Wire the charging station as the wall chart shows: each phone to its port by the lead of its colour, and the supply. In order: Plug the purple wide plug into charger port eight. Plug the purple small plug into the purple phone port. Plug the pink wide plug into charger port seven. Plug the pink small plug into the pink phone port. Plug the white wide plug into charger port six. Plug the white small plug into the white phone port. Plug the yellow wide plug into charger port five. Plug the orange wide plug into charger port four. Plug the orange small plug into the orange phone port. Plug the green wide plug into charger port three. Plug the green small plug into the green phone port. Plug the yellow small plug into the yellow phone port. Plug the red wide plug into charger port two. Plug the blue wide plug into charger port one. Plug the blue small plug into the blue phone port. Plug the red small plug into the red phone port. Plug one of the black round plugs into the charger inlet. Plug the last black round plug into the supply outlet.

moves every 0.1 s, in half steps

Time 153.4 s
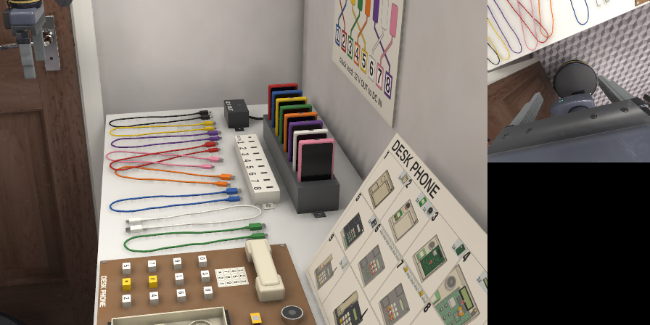C526 R395617590500600499510499400110e312545590

hold
B503500501
B512501502
B525502503
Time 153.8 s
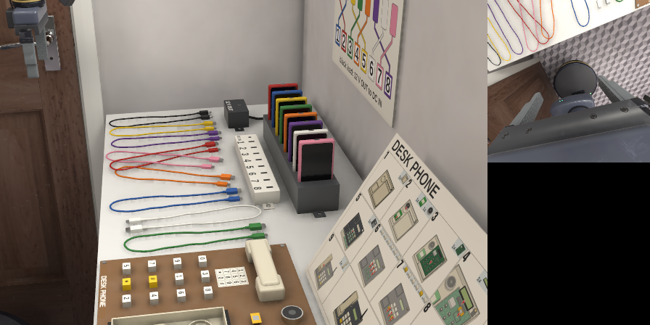C526 R398617591500600499510499401110e314545590

B536503505
B546504507
B553505508
R502500500 B559505509
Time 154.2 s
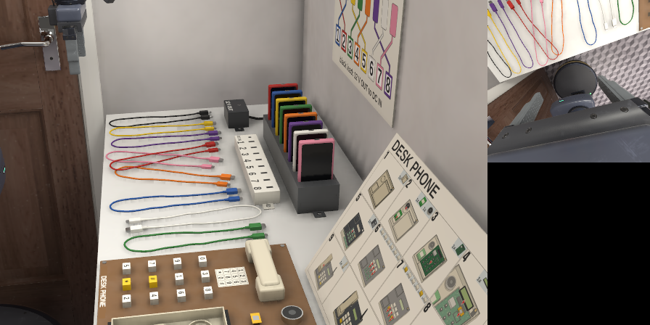C526 R419617597500600499512499401110e333545594

B562505509
B565506509
B563506509
B559505509
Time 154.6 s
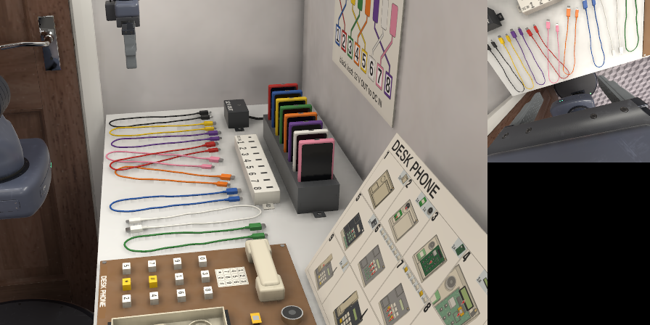C526 R443617605500600499514499401110e360545600

B553504508
B543504507
B534503505
B523502503
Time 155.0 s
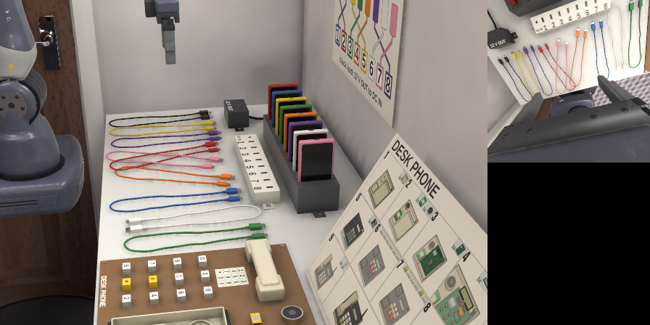C526 R463617612500600499517499401110e379545605

B511501502
hold
hold
hold
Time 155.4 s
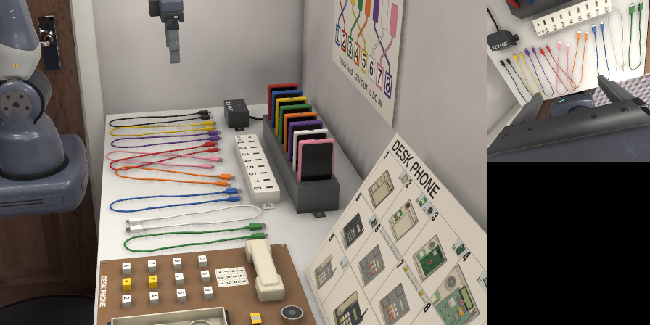C526 R465617613500600499517499401110e382545606

hold
R500496500
R498486500e500488500
R500472498e500470500
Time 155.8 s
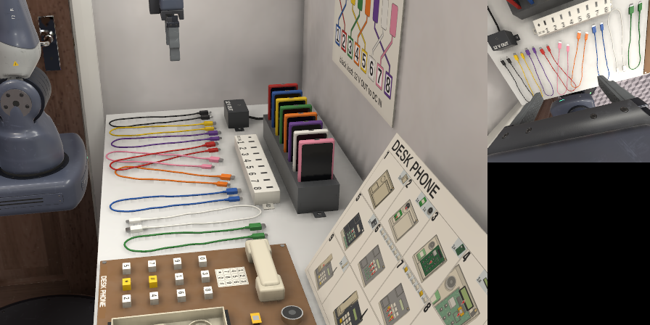C526 R465615613500600499517499401110e382545606

R500458498e500458500
R500448498e498456500
R500446500e498458500
R498456500e500460500
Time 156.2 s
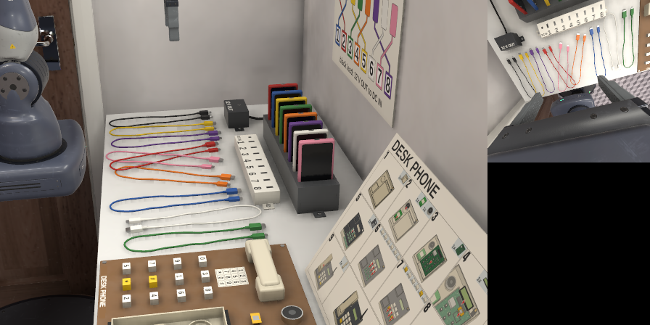C526 R465604613500600499517499401110e382535606

R498462500e500460500
R500460498e500458500
R500460498e502458500
R500468498e502458500
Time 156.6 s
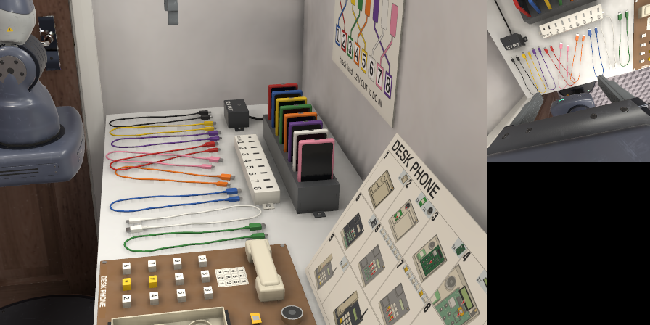C526 R465595612500600499517499401110e382526606

Re502472500
R500498500
hold
hold
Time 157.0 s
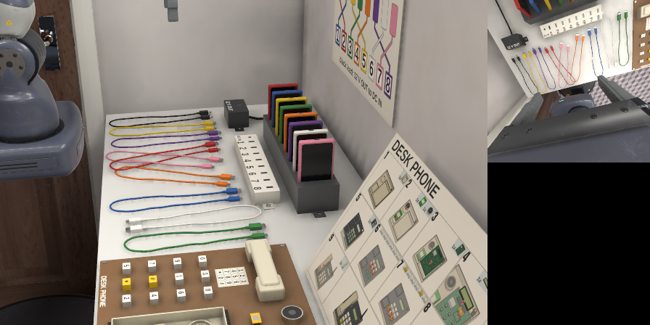C526 R465595613500600499517499401110e382523606

hold
hold
E492513
E479535
E468555
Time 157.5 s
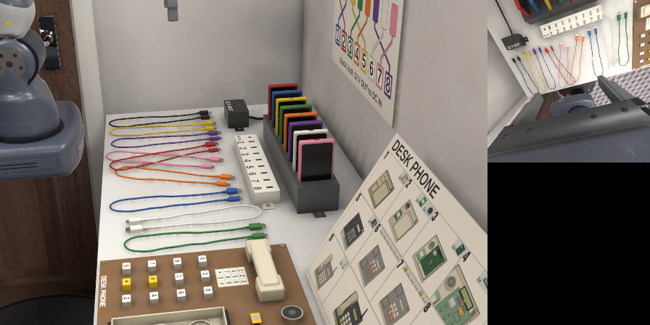C526 R465594613500600499517499401110e382523606

E467557
E477540
hold
hold
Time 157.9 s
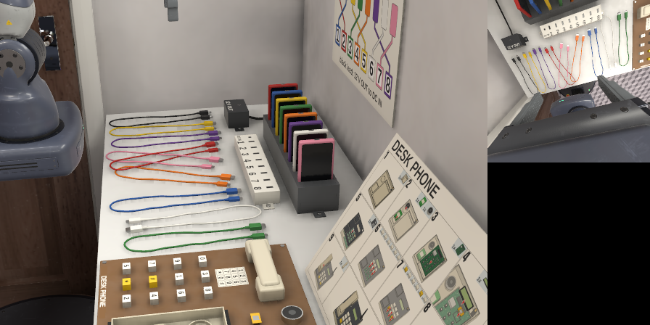C526 R465594613500600499517499401110e382523606

hold
hold
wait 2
R500510506500500500460
R503526516500500500460
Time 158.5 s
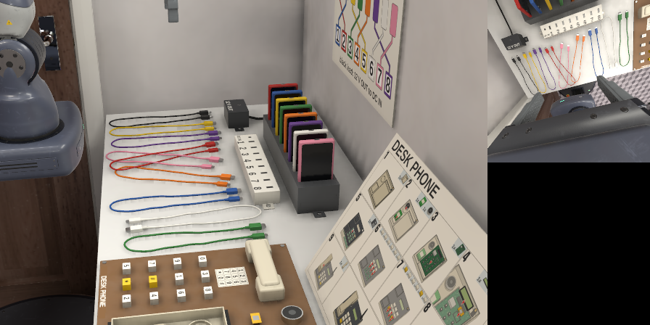C526 R465596614500600499517499401103e382523606

R506548534500496504460
R508570550502494504460
R513582559514494489460
R517586565525494473460
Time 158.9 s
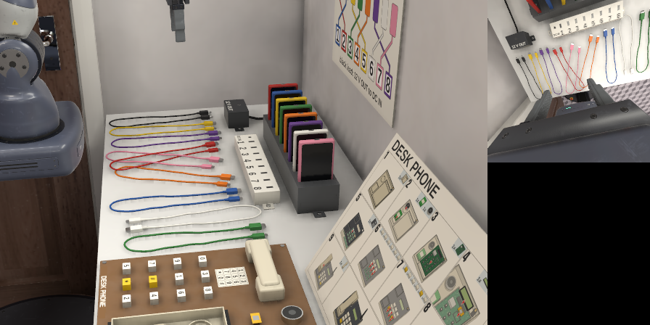C526 R468612625504600505521504402067e388523607

R519582565528498463460
R521580565530504457463
R521576561526508457500
R521574557520510459500
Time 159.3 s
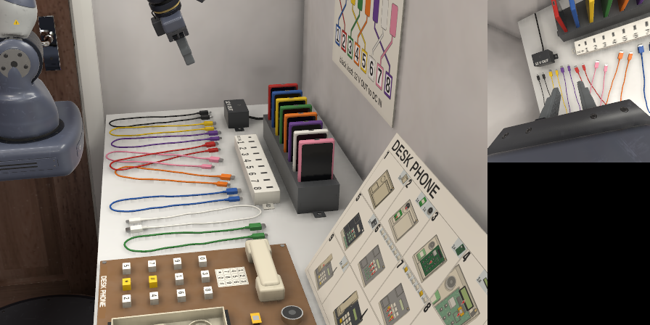C526 R472630639533592523522517404031e388523608

R518570553514508463500
R516564547509506468500
R514558537503506472500
R512550536499506476500
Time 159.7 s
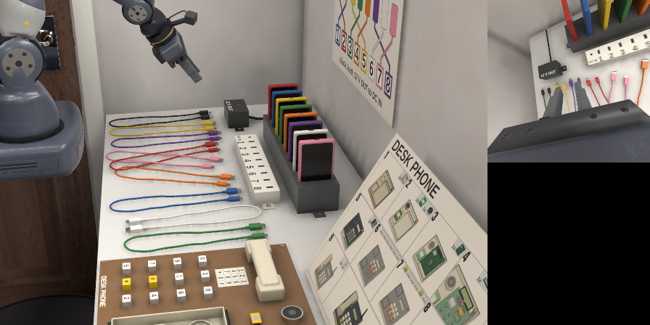C526 R475644649553581526521516404026e400525614

R514552535495504474500
R514556533489504474500
R515566531485504477500
R517572527485502481500
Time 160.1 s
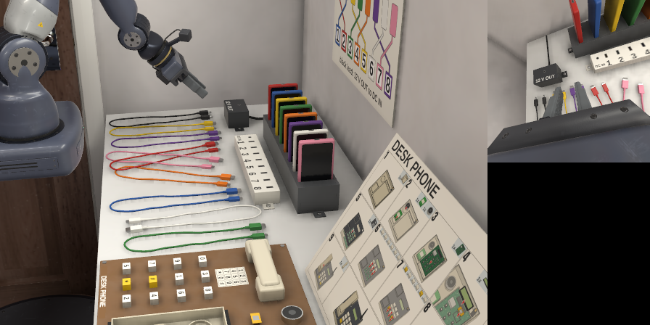C526 R479657656568572517521504402026e416533629

R517568519490500490500
R512556509
R508538504498500500500
R506522500
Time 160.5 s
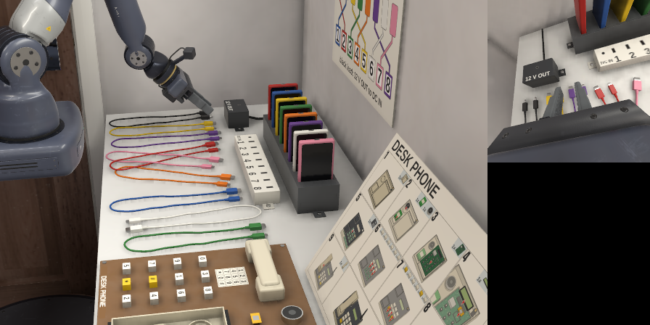C526 R481668659569571514521500402026e427543640

R502508500
R500502498
hold
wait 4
R498498496
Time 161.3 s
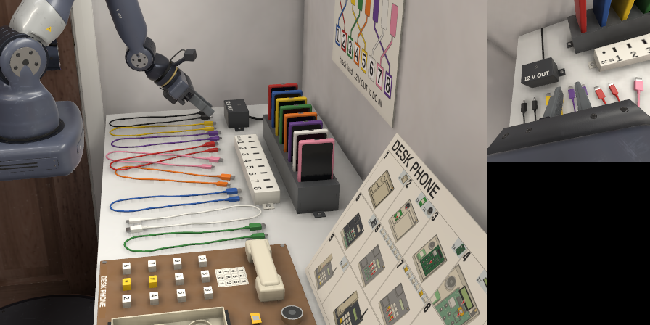C526 R482669659569571515521500402026e428544641

hold
hold
hold
R500506500
R500516500500502500500
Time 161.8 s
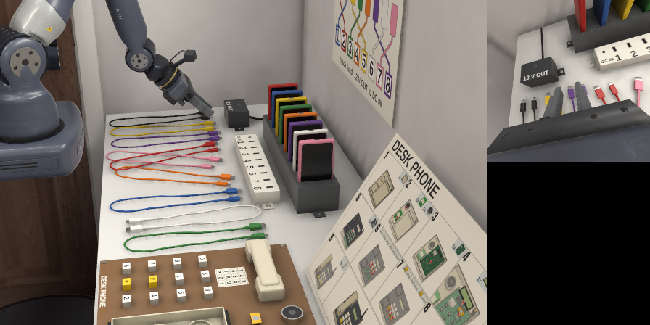C526 R482670659569571514521500402026e429545641

R498528502500506500500
R498536502502508500500
R500538502502506500500
R500534500500504500500
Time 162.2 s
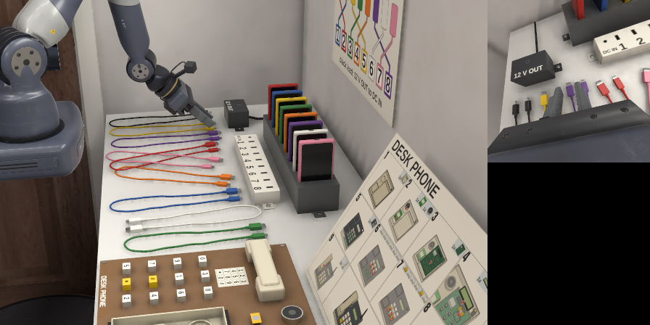C526 R482678660570571512516500401026e433551647

R498524500
R500516500
hold
hold
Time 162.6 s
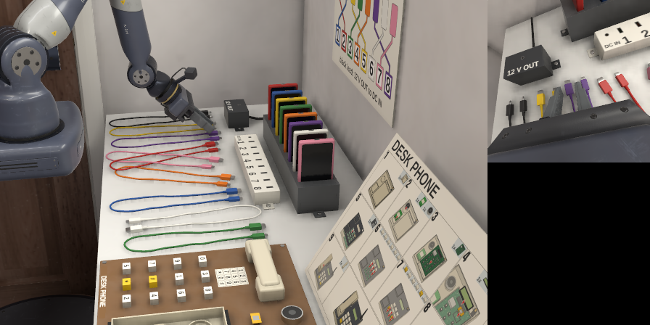C526 R482681660570571511515500401026e435555649

R498498498
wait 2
R500502498
R500506498
R500508498
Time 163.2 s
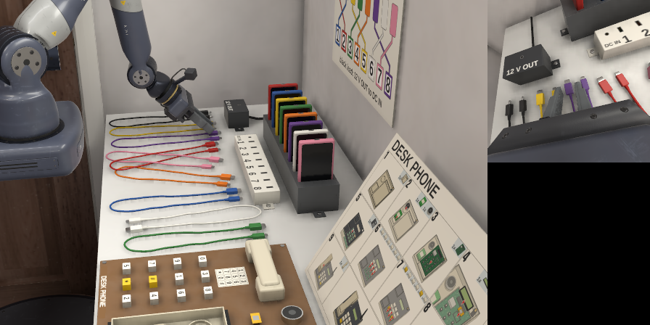C526 R482682660570571511515500401026e436556650

R498508498
R498508498
R500506498
R500506498
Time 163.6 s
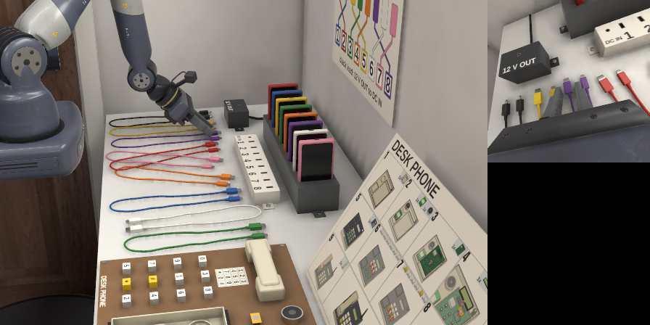C526 R482683660570571511516500401026e437557650

R498508498
R498508498
R500498498
hold
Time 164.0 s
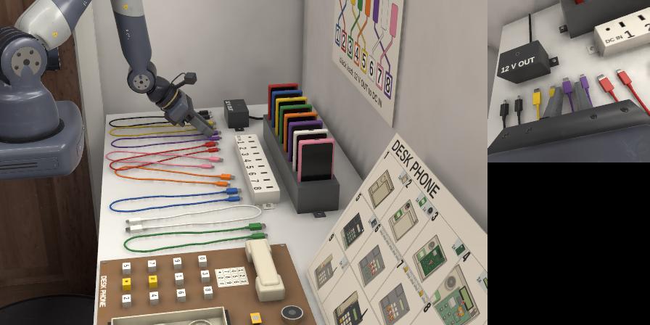C526 R482684660570570511515500401026e437558651

hold
R498500498
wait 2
R500498500
R502498500
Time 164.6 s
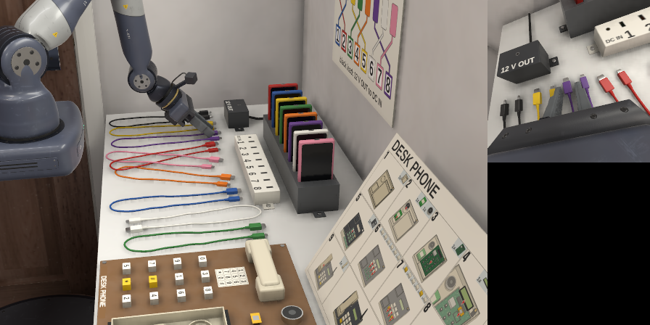C526 R482684660570571511516500401026e437558651

R504498500
R504500498
hold
hold
R500500498500500500475
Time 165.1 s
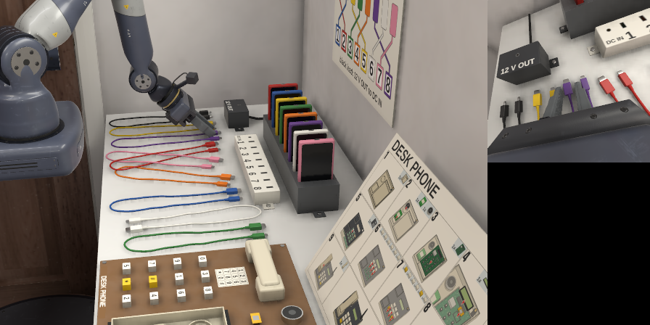C526 R482684660570571511515500401026e437558650

hold
hold
hold
hold
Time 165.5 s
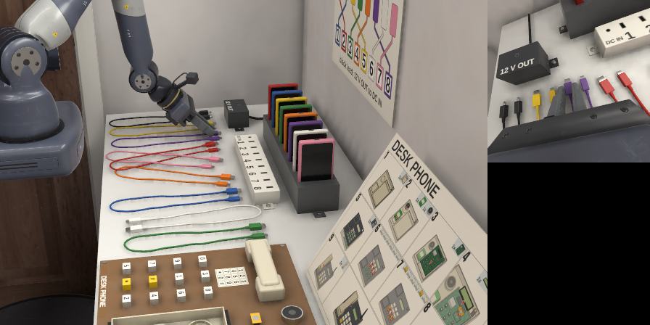C526 R482684660570571511515500401015e438558650

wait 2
R500486500
R500468498502500500500
R505440486502498498500
R513420471500494498500
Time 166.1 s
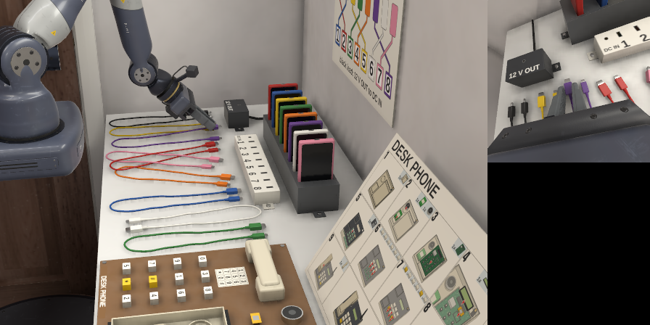C526 R483677659570570512516501401015e434552646

R524426451492480506500
R529448433483466515500
R529472429477464517500
R525486435473466515500
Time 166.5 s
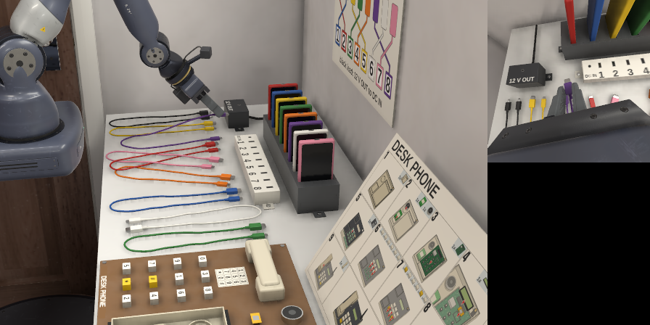C526 R489666646561578517537492407015e429540626

R520494447474470511500
R518496453476472509500
R516498457476476509500
R516496457476476509500
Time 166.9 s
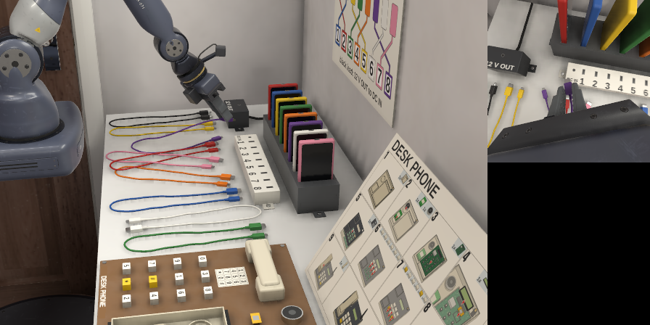C526 R493665636550585514557479420015e429538619

R516494459476476509500
R514494459476476509500
R514496455472474511500
R516496453468472511500
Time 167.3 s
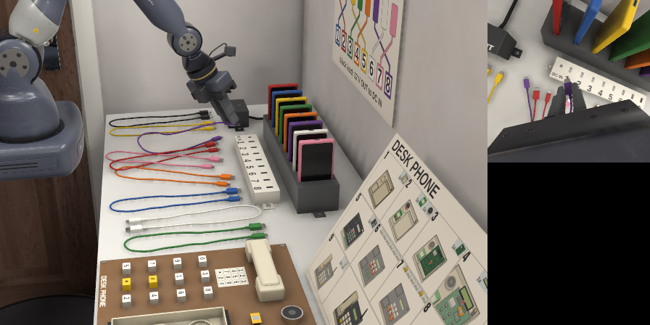C526 R496664627542591506572470438015e430538616

R518496451464470512500
R520494445461468514500
R519492443457468516500
R521492441455468518500
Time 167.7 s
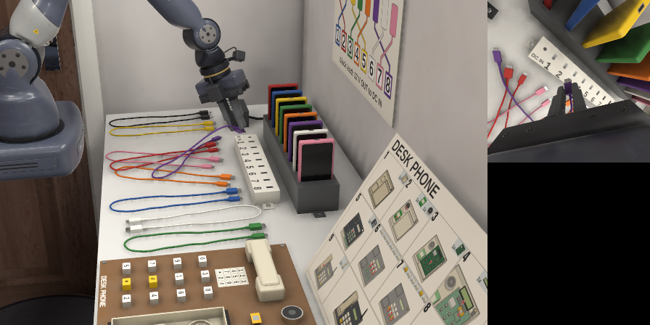C526 R500663616533594488588465467015e433539615

R521492443453468518500
R519494443451470518500
R518496445451472520500
R517498443451474522500
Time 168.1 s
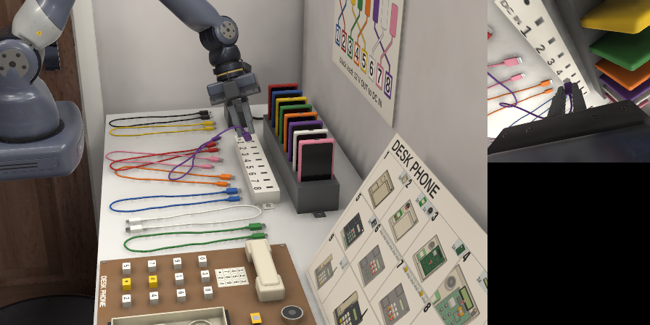C526 R505662603525589461596473500015e438544617

R519500439451478522500
R519504435451480522500
R521512433461490518500
R521520431473498513500
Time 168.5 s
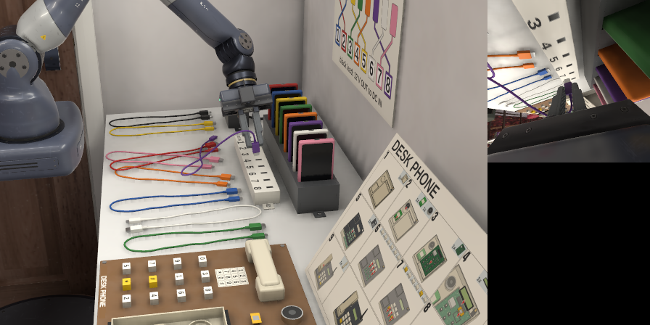C526 R510663589518574436598492519015e448553618

R517526439486502507500
R514526451
R509518468
R503512482500500500500
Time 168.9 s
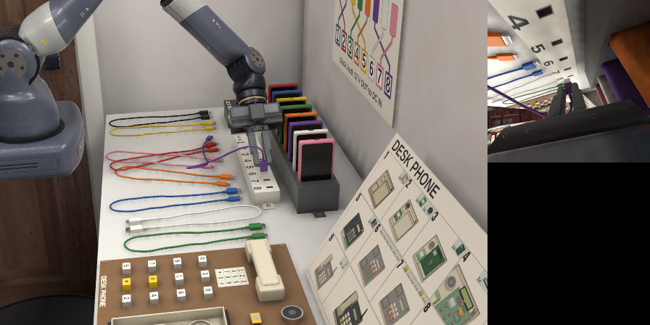C526 R514668579515571431598497519015e453559614

R502504492
hold
hold
R498500500
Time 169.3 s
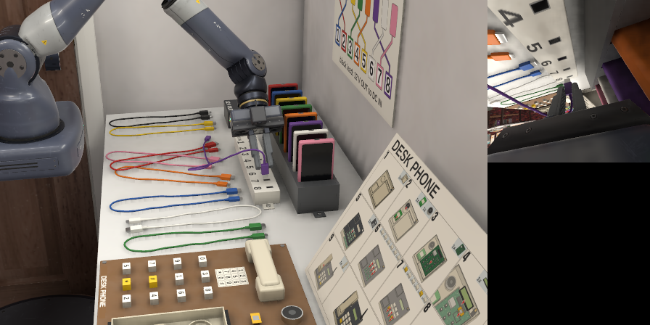C526 R514669578515571431598497519015e454560613

hold
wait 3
R498498498
R500498494
R504498490
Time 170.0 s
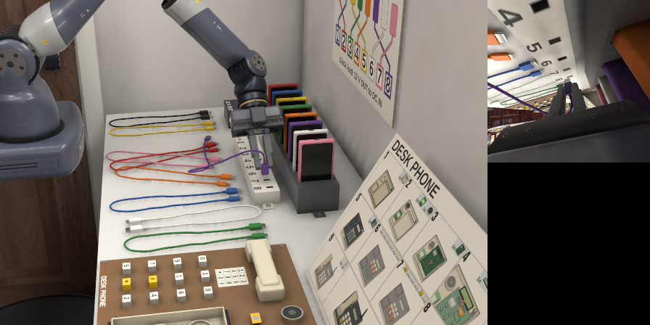C526 R514669577515571431598497519015e454560613

R503498488
R503500488
R504500490
R504500490498500500500
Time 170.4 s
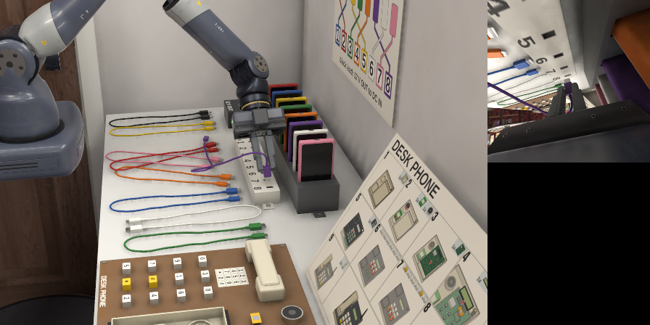C526 R515669575515571431598497518015e455561612

R502500490
R502504490
R502506494500500498500
R500508496
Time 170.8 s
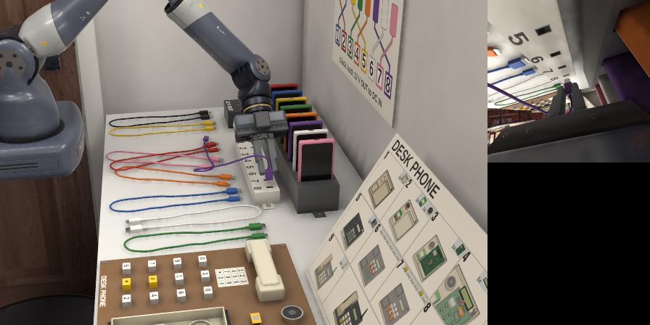C526 R516670573515570431598497518015e456562611

R498508498
R498510498
R498510500
R498510500
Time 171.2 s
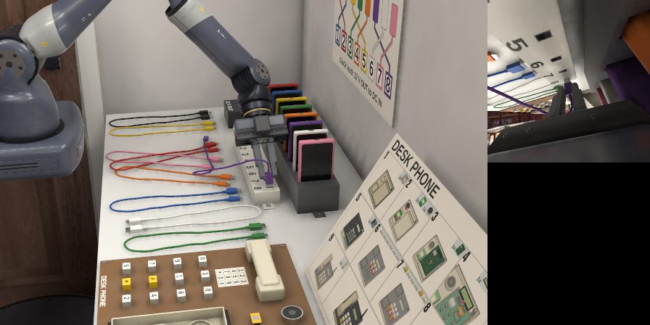C526 R516672573516570430598496518015e457563611

R498510500500500500500
R498512500
R498516500
R498518500
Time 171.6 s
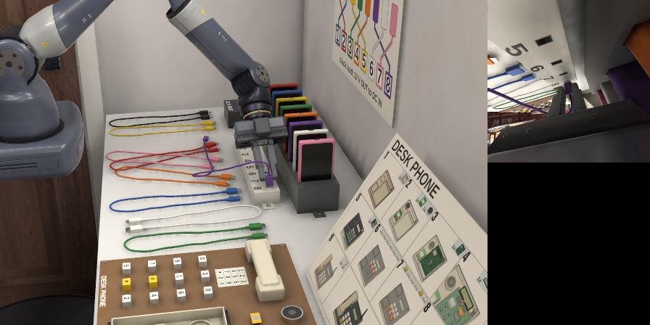C526 R516673573516569429598496518015e457565611

R498522500
R498516500
hold
hold
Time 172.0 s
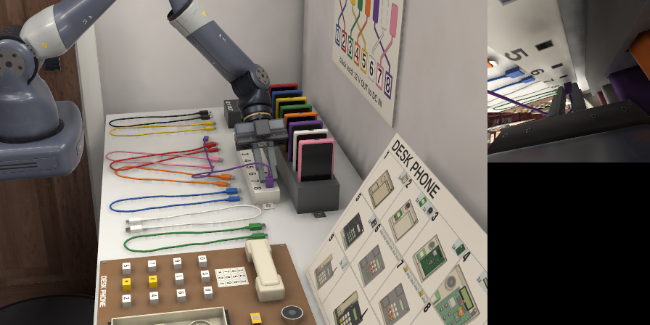C526 R516674573516568429598496518015e458566612

R498508498502500500500
R498500498500500500510
R498498498
hold
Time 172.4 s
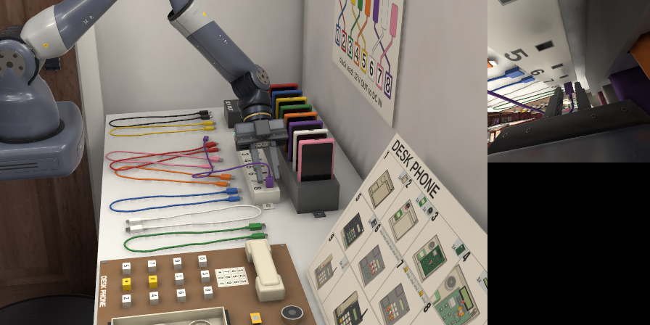C526 R516674573516568428598497518025e458566612

hold
hold
hold
R494488510500500500497
R489476525502500500500
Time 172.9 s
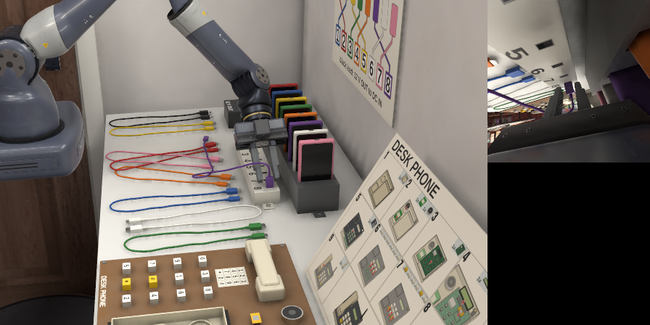C526 R516674574516568429598497518025e457565612

R476460549504500500500
R463452570510502500500
R456460584530504501500
R454474586548506504500
